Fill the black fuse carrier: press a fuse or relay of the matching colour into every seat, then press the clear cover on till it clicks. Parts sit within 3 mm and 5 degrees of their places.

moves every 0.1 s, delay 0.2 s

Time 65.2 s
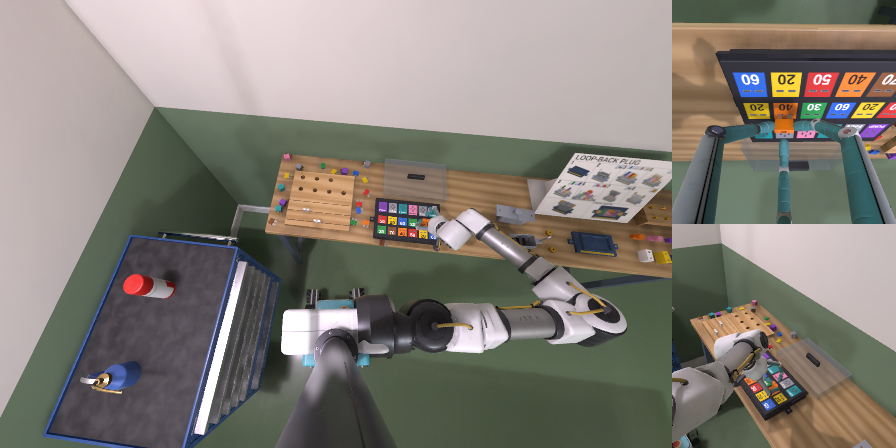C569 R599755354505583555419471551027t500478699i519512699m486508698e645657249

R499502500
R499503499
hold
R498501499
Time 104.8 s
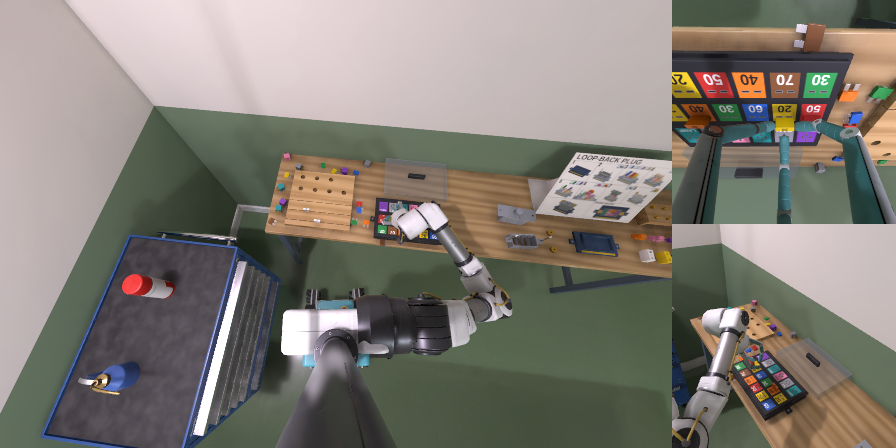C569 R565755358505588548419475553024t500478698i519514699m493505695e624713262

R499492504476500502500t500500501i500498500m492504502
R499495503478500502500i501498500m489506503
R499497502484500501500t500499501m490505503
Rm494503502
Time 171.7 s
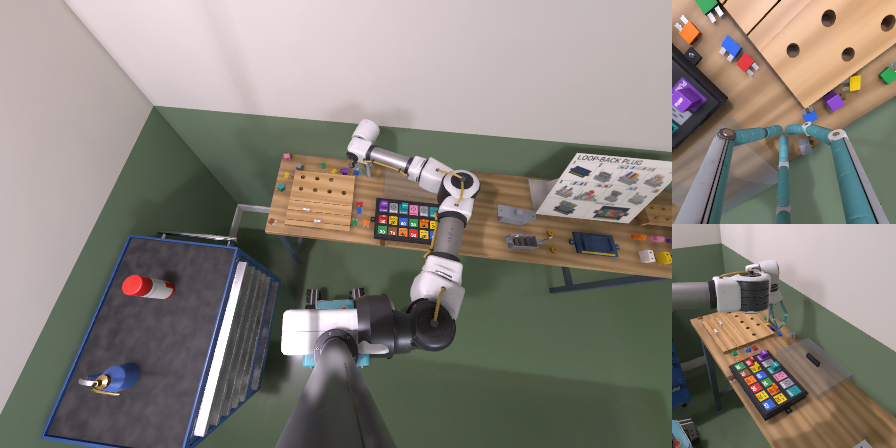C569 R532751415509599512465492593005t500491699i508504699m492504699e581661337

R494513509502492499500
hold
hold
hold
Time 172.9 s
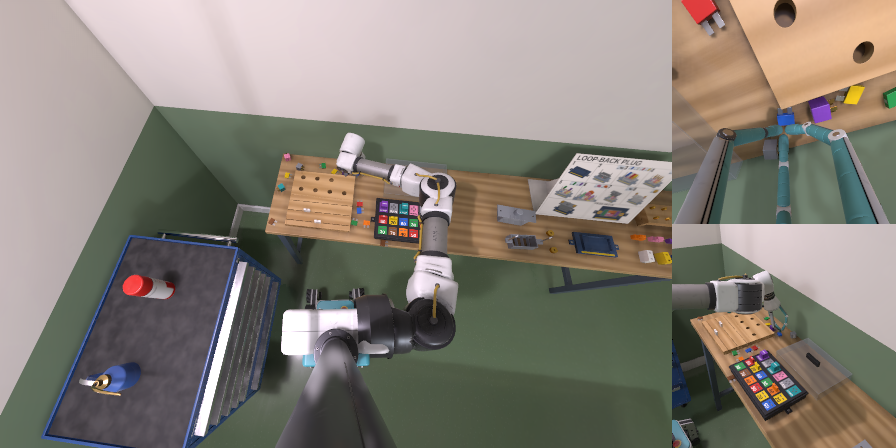C569 R528766423517594531446483583005t500491699i508504699m492504699e576670337

R504505495
R507503493t500499501
R509503492t500498501
R509502492i502500501
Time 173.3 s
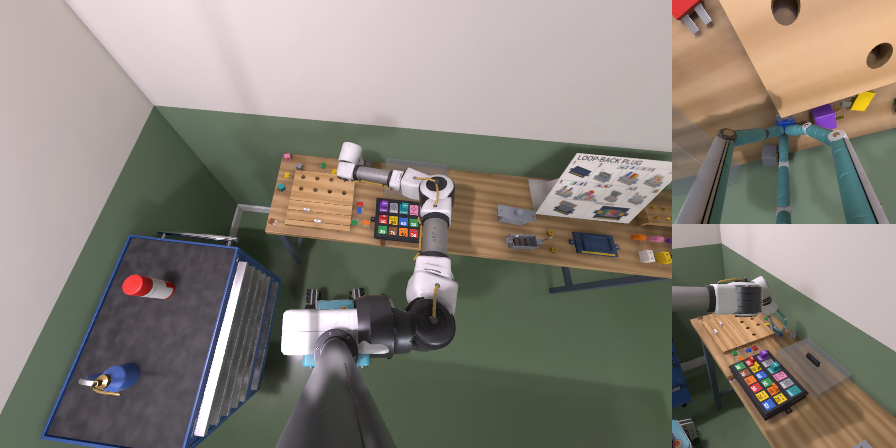C569 R529768423518592534446481582003t500493698i507505699m492504699e577670337

R509502492t500496502
R506501494t500495502
R503500496i503500501
R501495497t500494502
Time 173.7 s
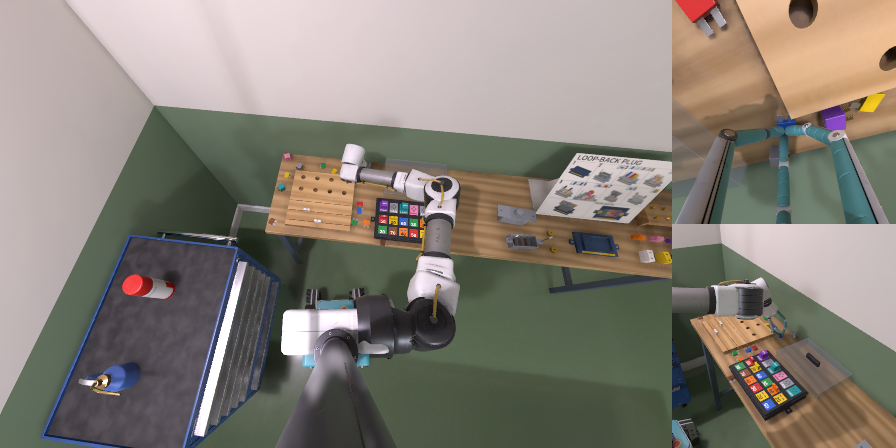C569 R531768421518593534446481582003t500494699i506505699m492504699e580670336

R500490498t500494502i503500502
R500489498
Rt500499500i499500500
Rt500503499
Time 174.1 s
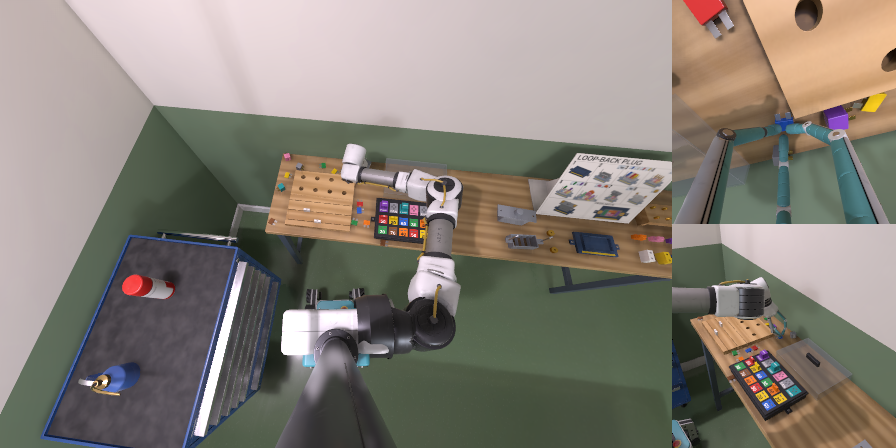C569 R532766420518593533446481582009t500488701i510505701m492504699e582669335

hold
hold
R500486501499498500500t500498499i502501499m498502500
R501476503499496501500t500492499i507504499m493505500
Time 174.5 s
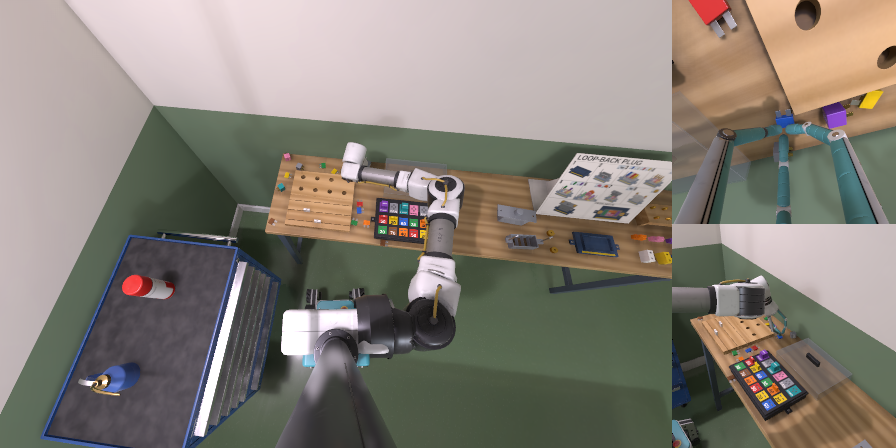C569 R532765420518593533446481582006t500490700i508505700m492504699e582669335

R502476508498493501500t500487500i511507500m488507500
R502486509497491501500t500485500i514508500m486508500e502490500
R502494508498492501500
Rt500495500i505503500
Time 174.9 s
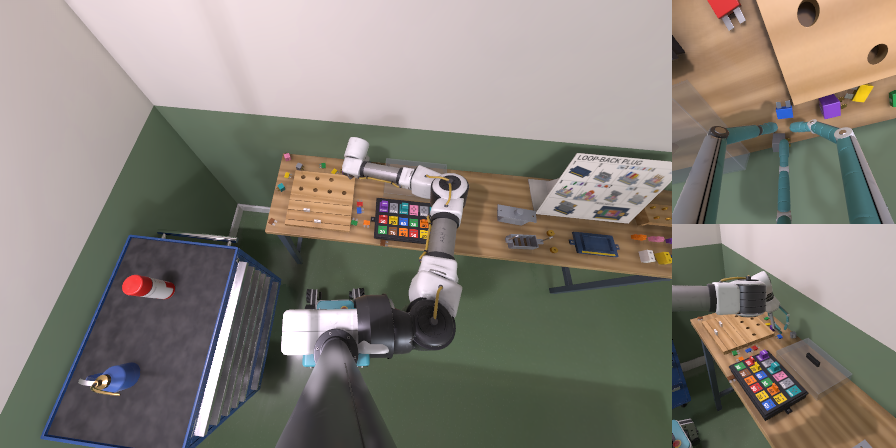C569 R532759422515594532441482579033t500477699i519511699m480511699e584665336

hold
hold
hold
R499505499500498500500
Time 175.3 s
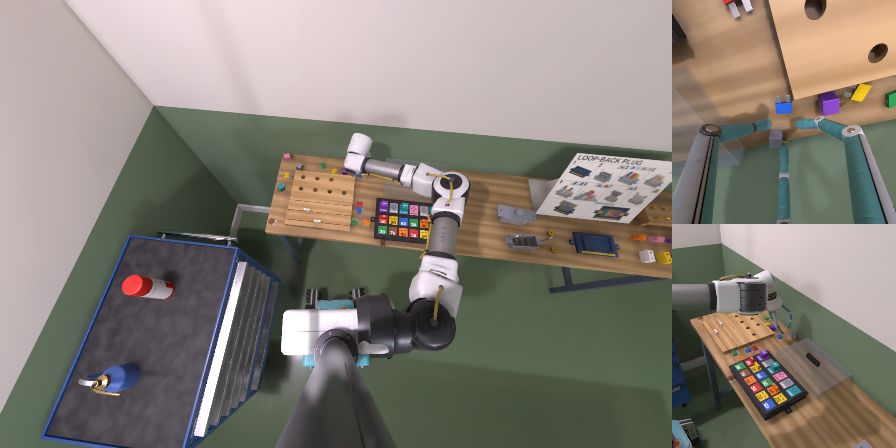C569 R533759423513594532438482576043t500472699i524514699m476514699e584664336

R500512499500496499500
R500519499500494499500
R500523499500494499500
R499522498
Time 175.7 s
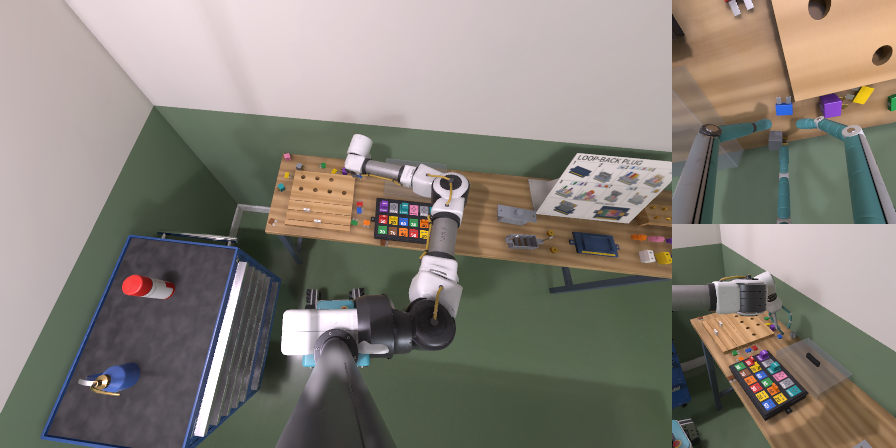C569 R533761423512594532436483575044t500472699i524514699m476514699e584665335

R499518498500498500500
R499511499
R499505499
hold
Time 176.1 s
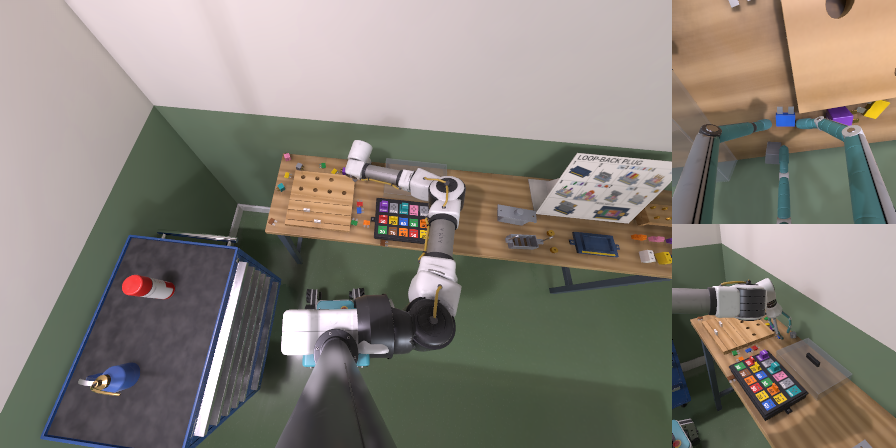C569 R533769423511594532433483572044t500472699i524514699m476514699e583669335

hold
Rt500504500i496498500m504498500
hold
Rt500504500i496497500m504498500
Rt500504500i497498500m504498500
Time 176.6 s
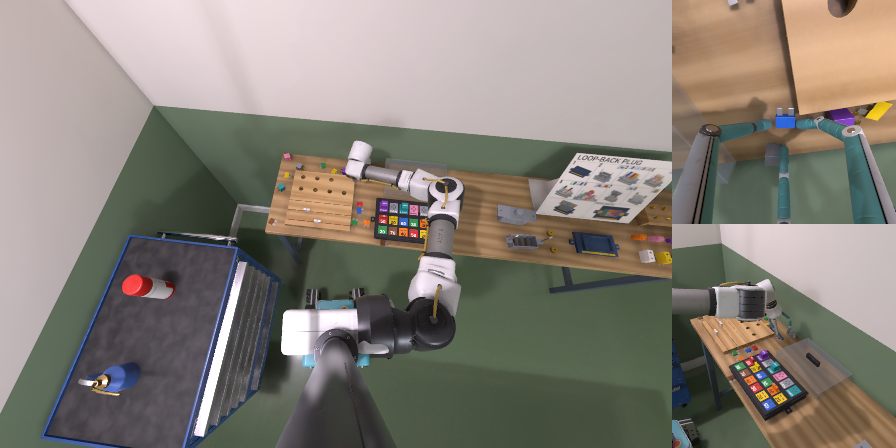C569 R533769423511594532432483572039t500474699i522513699m478513699e583670335

Rt500501500m503498499
Rt500503500i496497499m504497499
Rt500504500i495496499m504497499
Rt500504499
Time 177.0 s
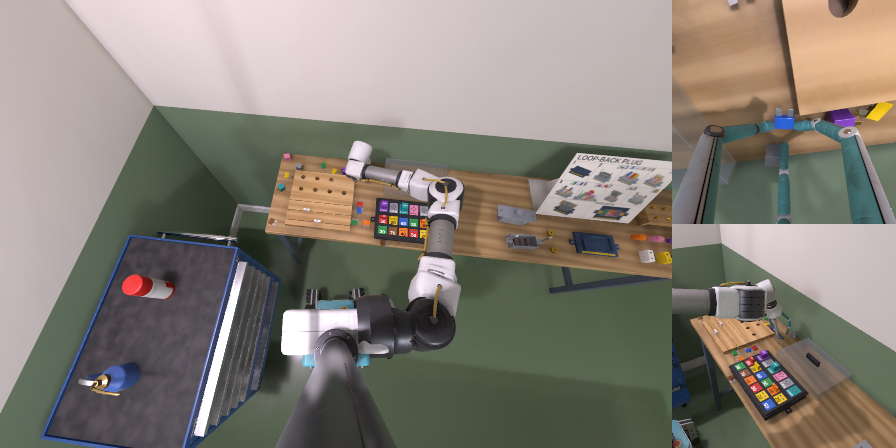C569 R533769423511594532432483572032t500477699i519512699m482510699e583670335

Rt500504499i496496499m503499500
Ri496495499
hold
hold
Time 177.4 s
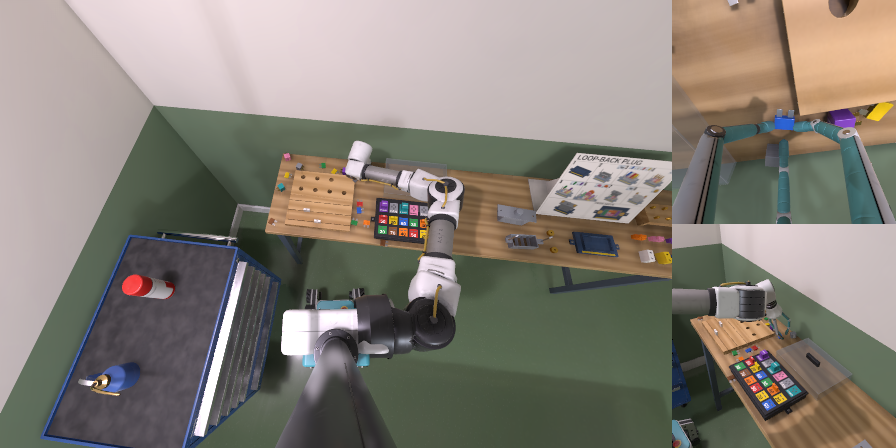C569 R533769423511594532432483572027t500478699i518512699m487508698e583670335

R499489499
R501476498500501500500e506486500
R510459493499504499500e514476498
R522451486499510498500e522471495
R540458476497518497500e530475490
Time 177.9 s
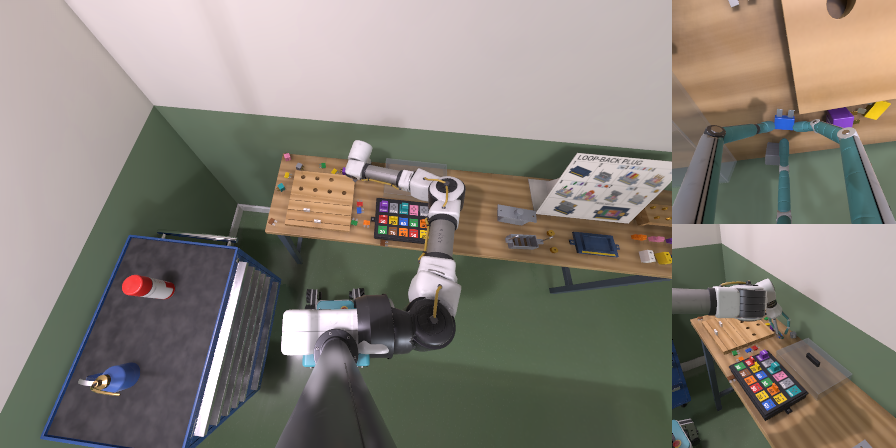C569 R533767423511594532433483572027t500478699i517512700m487508698e583669335

R555472467497524496500e534482485
R567486461497529494500i497494498e536489482
R571492459498531493500e536493480
R572498457499532492500e534497479
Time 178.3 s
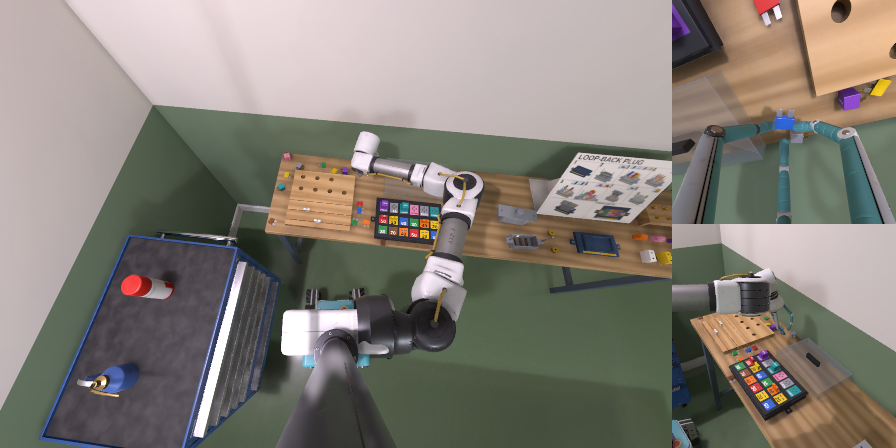C569 R547753415520594527448487584027t500478699i517512700m487508698e596659330

R572498458500532491500e533499478
R572497458502531490500e532499477
R573498457503531489500e531501477
R573498458504530488500e530502475
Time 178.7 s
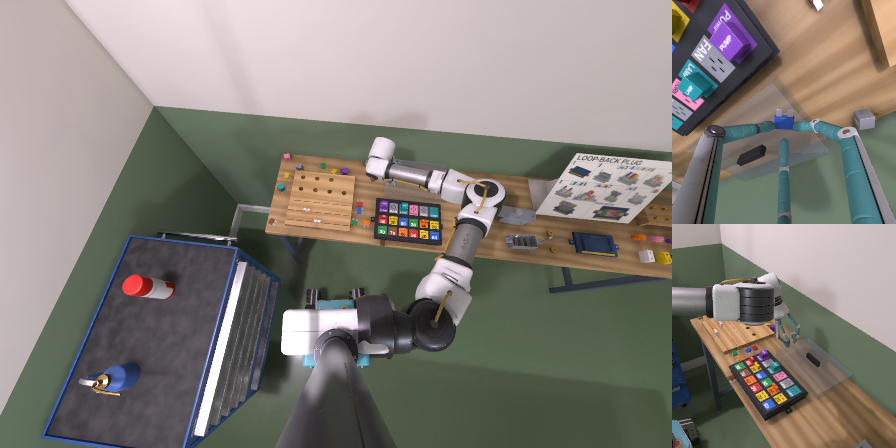C569 R568753403534592518475490596027t500478699i518511699m487508698e604659325

R573498458505530488500e529503475
R572498458506530487500e528503474
R573499458507529486500e527504473
R572499458509528485500e525505473
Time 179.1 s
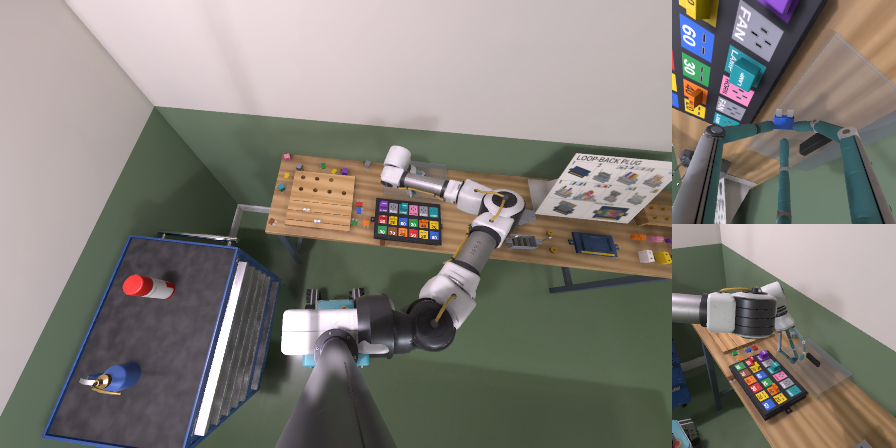C569 R596753387550586506512486598027t500478699i518511699m487508698e617659315

R570499460509526485500e523505473
R559505465509522486500e518508478
R546512472507517489500e511510484
R527518483504510493500e504511493
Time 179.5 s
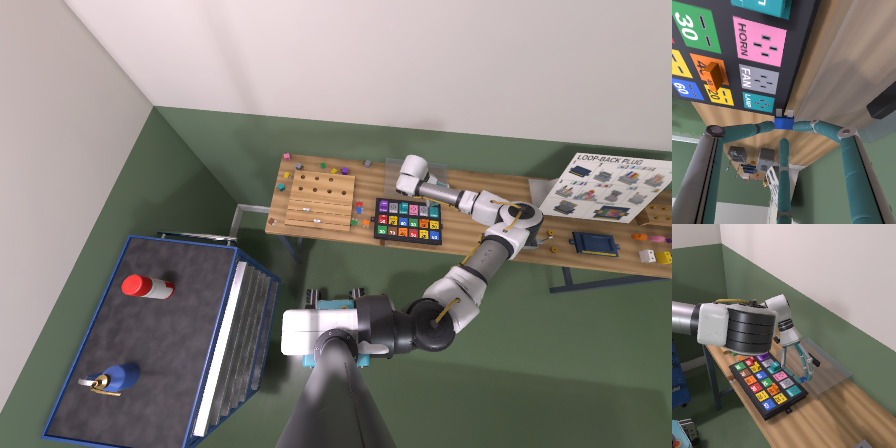C569 R621752373564577496539473588027t500478699i518511699m487508698e624660306

R512520492
R497518497
R489512500
R488503500501500502500
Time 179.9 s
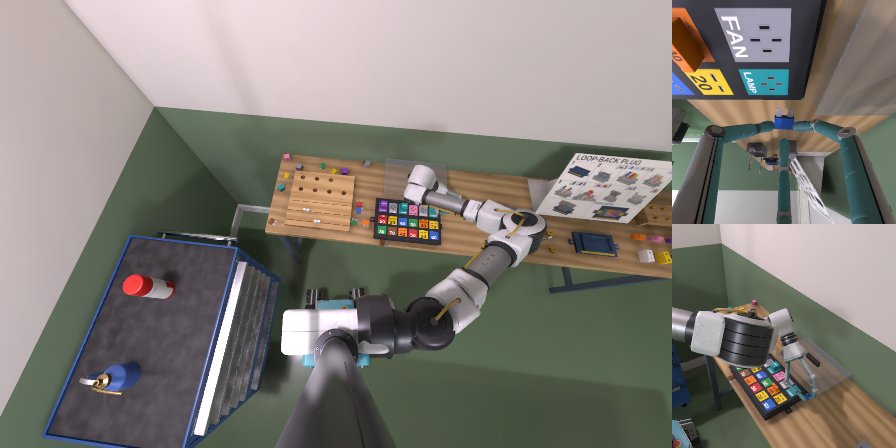C569 R630758367569572491546466582027t500478699i518511699m487508698e625664305

R491497500501500506500
R495492499502500512500
R497489499502500517500
R497487499503500522500
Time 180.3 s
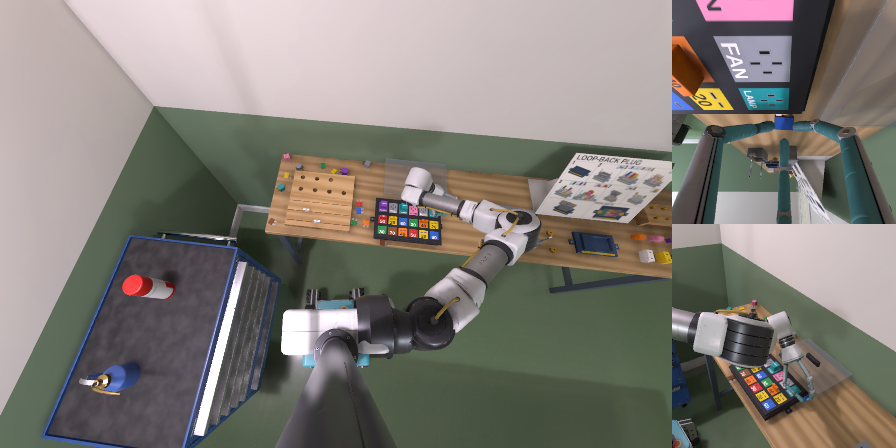C569 R628760367567574492547467582027t500478699i518511699m487508698e625664304

R496488500503500526500
R494491500503500529500
R493493500503500528500
R494495500503500521500
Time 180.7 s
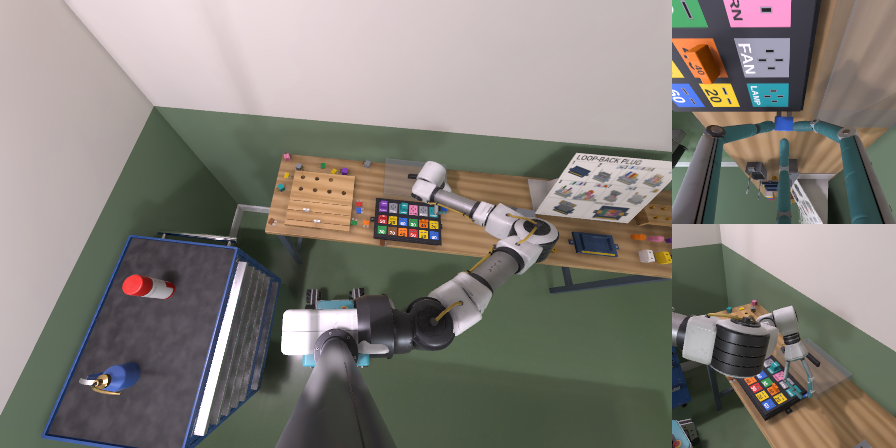C569 R626758368550586494553475581027t500478699i518511699m487508698e630661297

R496495499
R500489498501499504500
R501483495501495501500
R498481485502481502500
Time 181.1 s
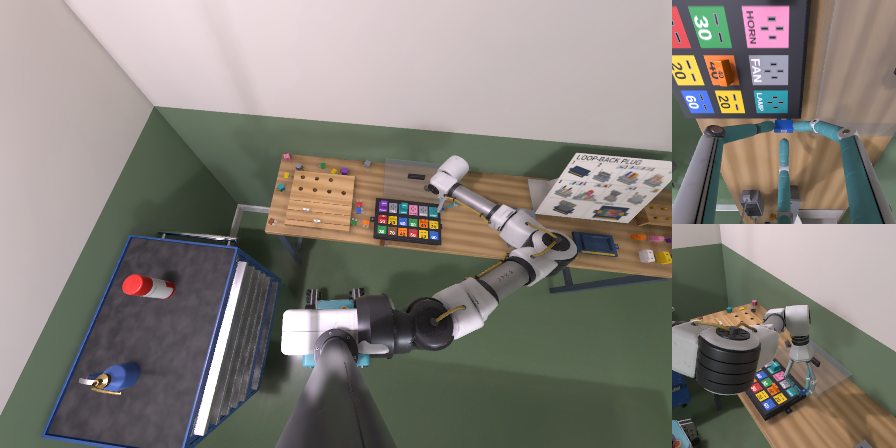C569 R622757369526597497558487580027t500478699i518511699m487508698e635659288

R492484473504465503500
R488488463506452502500
R485490459507446501500
R483491458508444498500
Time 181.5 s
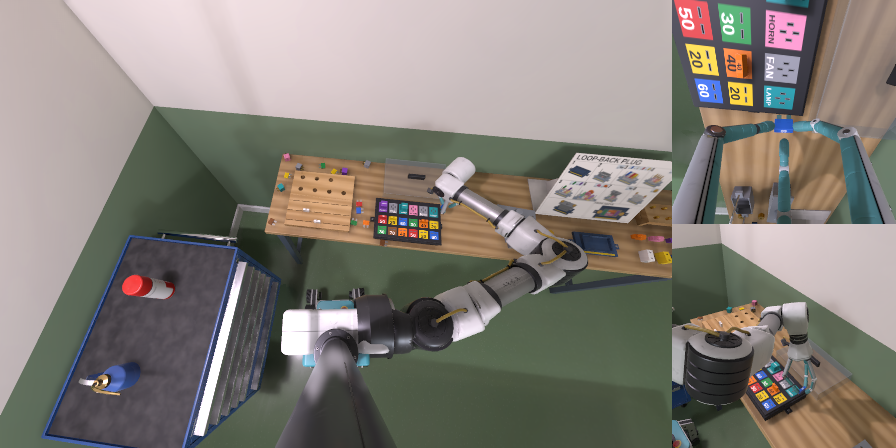C569 R622752365524597503544487589027t500478699i518511699m487508698e639658280

R483492459509444495500
R483492459511444491500
R483492459512445489500
R483494461512448487500
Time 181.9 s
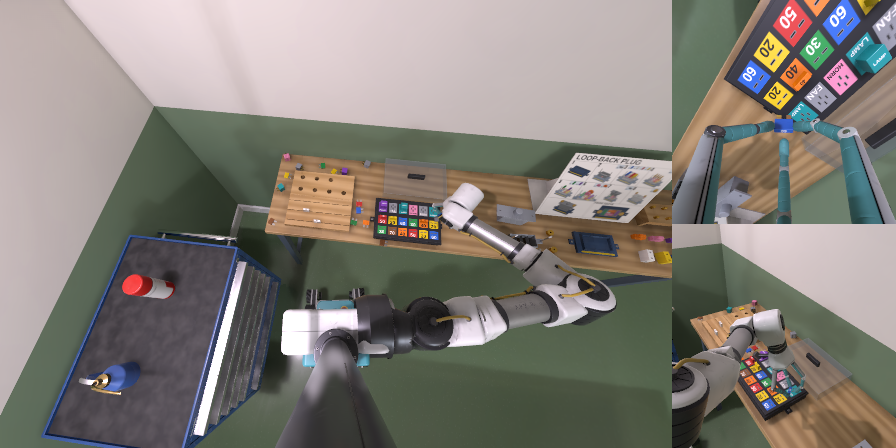C569 R616750354517596524485478596027t500478699i518511699m487508698e644657257

R485497465512454486500
R489504475509467489500
R493510484506481493500
R496510493
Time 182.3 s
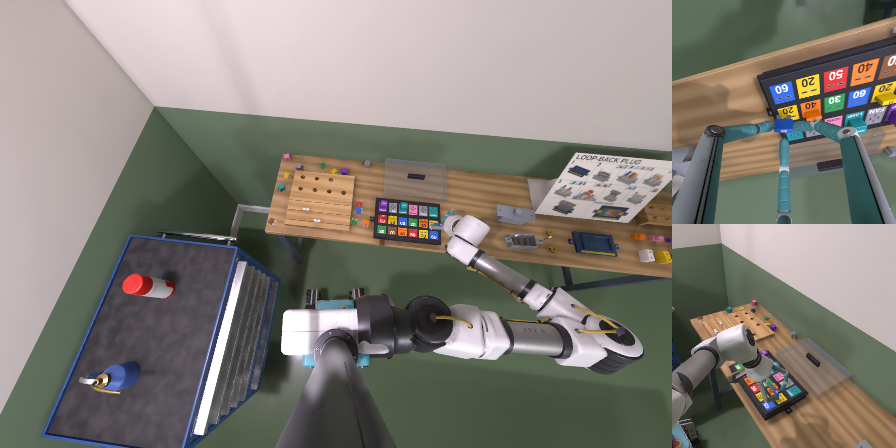C569 R611747344509589545431473568027t500478699i518511699m487508698e644653235

R498506498501497499500
R499502499
hold
hold
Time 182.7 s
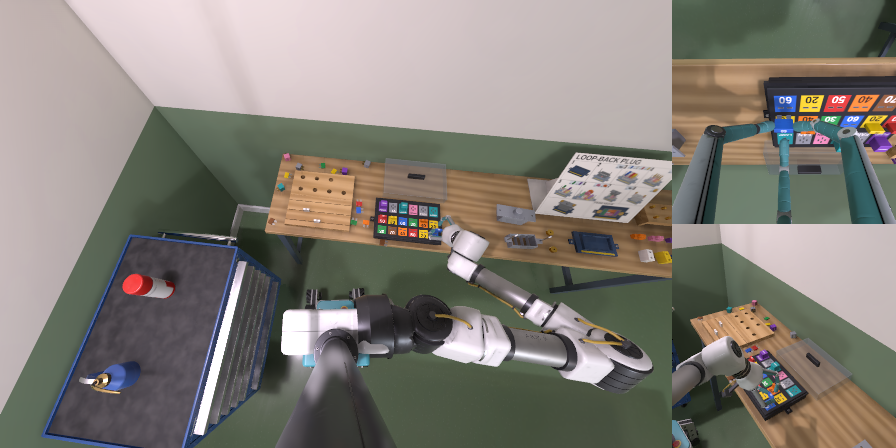C569 R609750340506586550419474554027t500478699i518511699m487508698e643651229

hold
hold
R499499500
R499499501
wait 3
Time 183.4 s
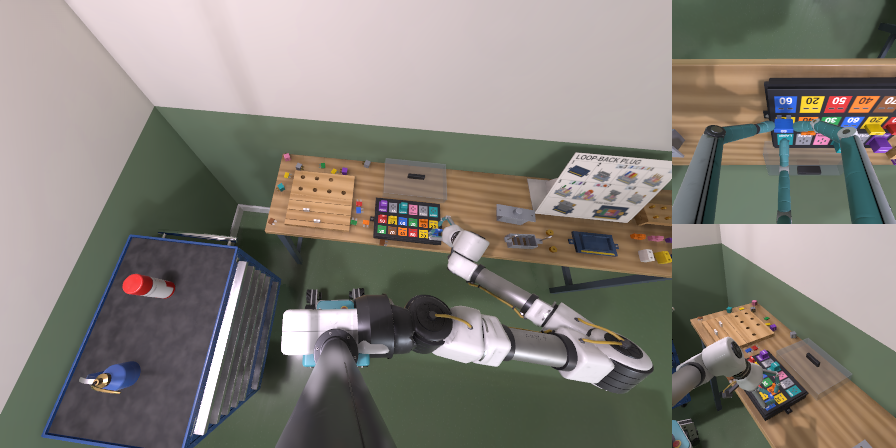C569 R609750340506586550419474553027t500478699i518511699m487508698e643651230

hold
R497503499498499500500
R496506498496499500500
R496508498496499500500
R498508499
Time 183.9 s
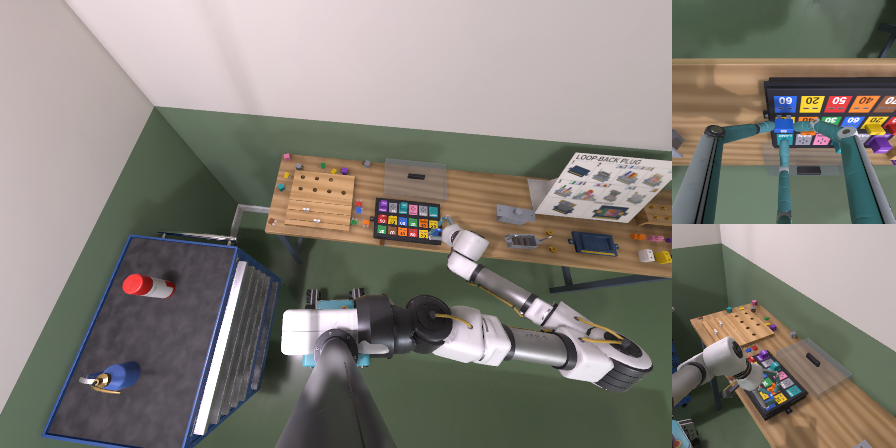C569 R609751341506587550419475553027t500478699i518511699m487508698e643652230

R498506500
R499504501
R499502501
R499502501
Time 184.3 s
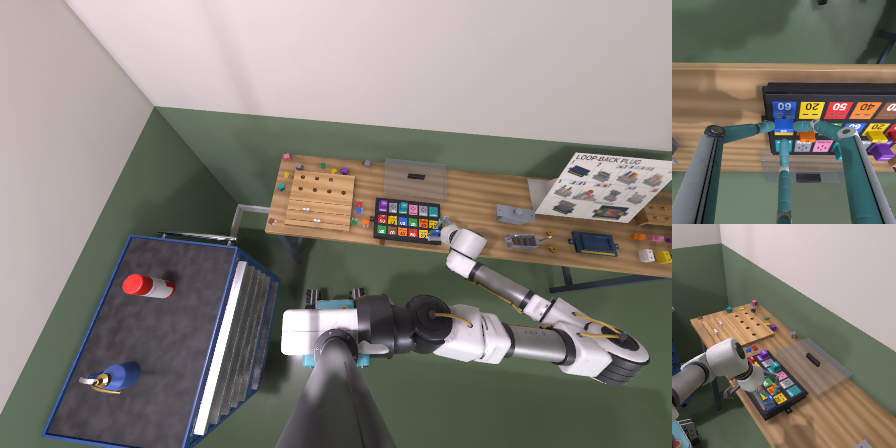C569 R609754340505588547419476553027t500478699i518511699m487508698e644652233

R499502501
hold
R499502500
R499502499
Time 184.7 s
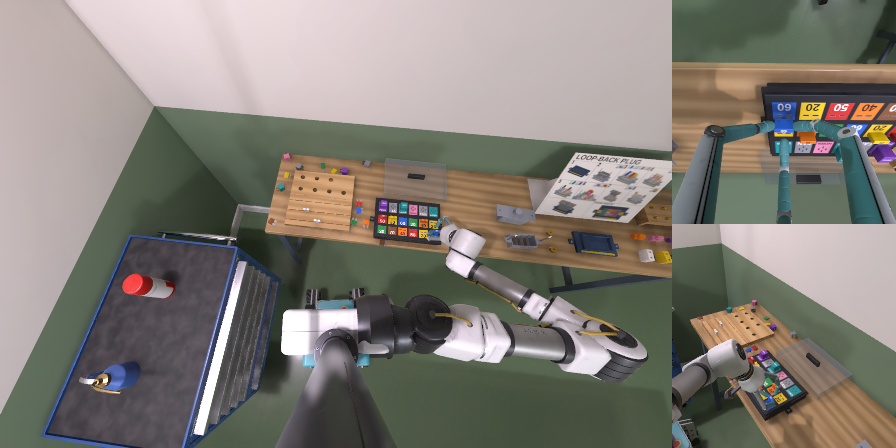C569 R609755341505588547419476553027t500478699i518511699m487508698e644652234

R499502498i498494499
hold
hold
hold
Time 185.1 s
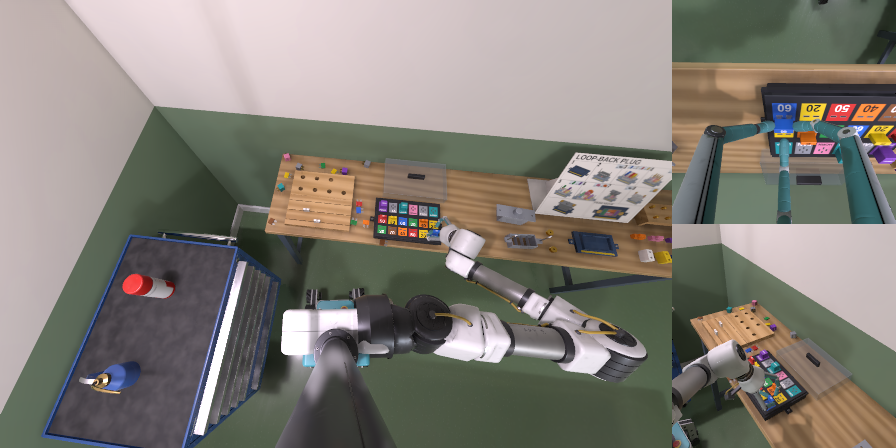C569 R609755341505588547419476553027t500478699i518511699m487508698e644652234

Rt500506499i495493499m502498499
Rt500510497i490489496m507496497
Rt500513496i485487494m511494495
R498501499i486486494
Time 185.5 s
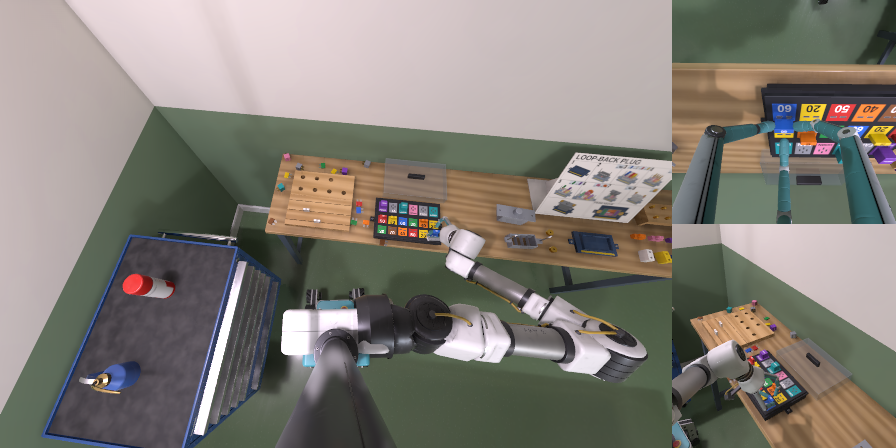C569 R609755341505588547419476553025t500478699i518512699m488507698e644652234

R498502499t500509497i489486495m502499499
R498504499t500508498i491487496m497501501
R498505499t500509498i489486495m499500501
R499506500t500511498i488484495m502499500
